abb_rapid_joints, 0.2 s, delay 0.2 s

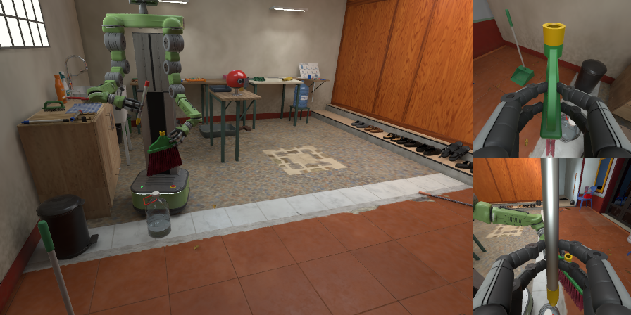R joints 0 -12 64 36 114 -124 38, 461 33 985, -18 93 -33, 98 19 0, 15, tips 18 -15 145, 18 15 146, -18 15 145, -18 -15 146. L joints 35 -15 19 66 89 -85 10, 457 200 756, 61 -62 -50, -71 -70 0, 5, tips 18 10 146, 18 -11 146, -18 -20 145, -18 19 146. Torso joints 768. Base. Camera 2111 526 1347, -92 6 -39, 5 100 2
T_ROB_R: MoveAbsJ [0.4,-11.8,63.7,36.2,113.6,-124.2,37.9], vmax, fine, tool0;
T_ROB_R: g_MoveTo 14.7;
T_ROB_R: Set_thumb [18.3,-15.3,145.4];
T_ROB_R: Set_index [18.4,15.4,145.5];
T_ROB_R: Set_middle [-18.4,15.2,145.3];
T_ROB_R: Set_ring [-18.4,-15.5,145.5];
T_ROB_L: MoveAbsJ [35.0,-15.4,18.6,65.6,88.6,-85.0,10.3], vmax, fine, tool0;
T_ROB_L: g_MoveTo 5.4;
T_ROB_L: Set_thumb [18.4,10.5,145.8];
T_ROB_L: Set_index [18.4,-10.9,145.5];
T_ROB_L: Set_middle [-18.4,-19.8,145.5];
T_ROB_L: Set_ring [-18.4,19.2,145.6];
Set_torso [768.1];
Set_base [0.0,0.0,0.0];

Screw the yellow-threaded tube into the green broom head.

T_ROB_R: MoveAbsJ [-6.5,-0.2,50.4,29.6,118.0,-112.1,25.8], vmax, fine, tool0;
T_ROB_R: g_MoveTo 0.3;
T_ROB_R: Set_thumb [18.3,8.8,133.0];
T_ROB_R: Set_index [18.4,-19.9,125.1];
T_ROB_R: Set_middle [-18.4,-19.0,125.8];
T_ROB_R: Set_ring [-18.4,19.5,125.0];
T_ROB_L: MoveAbsJ [35.2,-15.3,18.6,65.6,89.0,-85.2,10.2], vmax, fine, tool0;
T_ROB_L: g_MoveTo 0.0;
T_ROB_L: Set_thumb [18.4,-13.7,132.6];
T_ROB_L: Set_index [18.4,23.9,121.7];
T_ROB_L: Set_middle [-18.4,15.8,127.2];
T_ROB_L: Set_ring [-18.4,-14.9,128.6];
Set_base [0.1,0.0,0.0];
